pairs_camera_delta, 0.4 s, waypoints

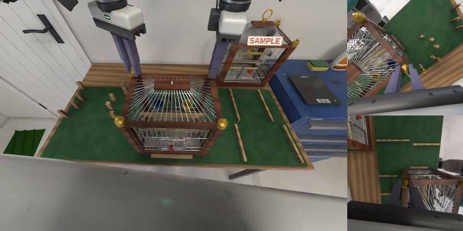R 128 -145 411, 0 54 84, -18 83 -53, 24. L -132 -151 415, 0 54 84, -83 -46 30, 24. Base. Head 7 57. Camera 1349, 0 -54 -84

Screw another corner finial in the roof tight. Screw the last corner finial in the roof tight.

R: position x=+0 y=+0 z=+1 rotation rx=+0.0 ry=+9.1 rz=+14.3 grip=+10 | L: position x=+0 y=+1 z=+0 rotation rx=-0.5 ry=+9.4 rz=+14.6 grip=+10 | base forward=+0 left=+0 turn_left=+0.0 | head pan=-0.1 tilt=+0.0
